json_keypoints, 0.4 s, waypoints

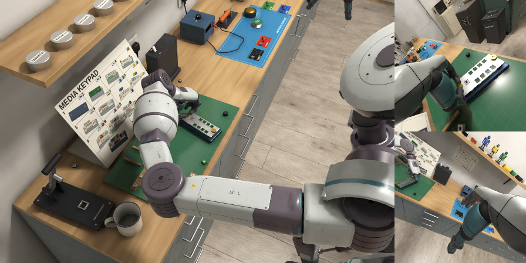R 327 -561 405, 0 0 -100, 100 -9 0, 119, tips 21 -14 152, 30 130 154, 6 130 155. L 712 -167 40, 0 0 -100, 43 91 0, 2, tips 25 -42 133, 27 -73 135, 9 -55 85. Camera 262 696 1097, 27 -58 -77, -90 -43 1
{"right": {"points": [326.5, -561.0, 524.9, 257.5, -554.6, 404.8, 395.9, -567.3, 405.0], "thumb": [21.3, -13.6, 151.9], "index": [29.9, 129.6, 153.6], "middle": [5.8, 130.3, 154.5]}, "left": {"points": [711.6, -167.2, 159.7, 716.5, -157.3, 39.8, 707.3, -176.9, 39.7], "thumb": [25.1, -41.7, 132.8], "index": [26.7, -72.9, 135.2], "middle": [9.0, -54.6, 85.1]}}

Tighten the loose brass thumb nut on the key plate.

{"right": {"points": [326.5, -561.3, 524.8, 257.6, -554.7, 404.6, 396.0, -567.4, 404.9], "thumb": [21.2, -13.5, 151.9], "index": [30.0, 129.5, 153.6]}, "left": {"points": [709.5, -169.4, 159.9, 717.0, -162.2, 39.9, 701.8, -175.2, 39.8], "thumb": [26.4, -54.9, 126.3], "index": [29.5, -57.8, 126.8], "middle": [9.0, -54.6, 79.3]}}
